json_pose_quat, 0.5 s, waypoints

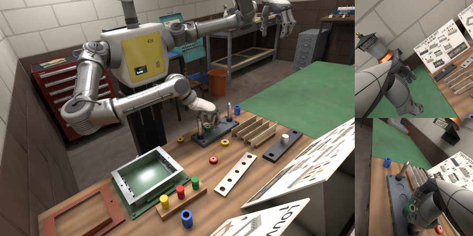R 565 12 59, 0 0 -100, 70 72 0, 23, tips 15 29 134, 25 69 135, 7 67 135, -11 47 60. L 615 335 363, 0 0 -100, -100 0 0, 66, tips 12 -10 134, 25 -92 136, 6 -92 136, -11 -44 71. Base. Camera 1066 -433 534, -73 44 -53, 58 80 -13
{"right": {"position": [0.565, 0.012, 0.059], "rotation": [0.002, -0.377, -0.926, 0.001], "gripper": 0.023, "thumb": [0.015, 0.029, 0.134], "index": [0.025, 0.069, 0.135], "middle": [0.007, 0.067, 0.135], "ring": [-0.011, 0.047, 0.060]}, "left": {"position": [0.615, 0.335, 0.363], "rotation": [0.001, 0.707, -0.707, -0.001], "gripper": 0.066, "thumb": [0.012, -0.010, 0.134], "index": [0.025, -0.092, 0.136], "middle": [0.006, -0.092, 0.136], "ring": [-0.011, -0.044, 0.071]}, "base": [0.000, 0.000, 0.000]}

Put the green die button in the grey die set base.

{"right": {"position": [0.565, 0.012, 0.047], "rotation": [0.001, -0.379, -0.926, 0.000], "gripper": 0.008, "thumb": [0.016, 0.055, 0.126], "index": [0.024, 0.058, 0.131], "middle": [0.006, 0.054, 0.128]}, "left": {"rotation": [0.000, 0.707, -0.707, 0.000]}, "base": [0.000, 0.000, 0.001]}
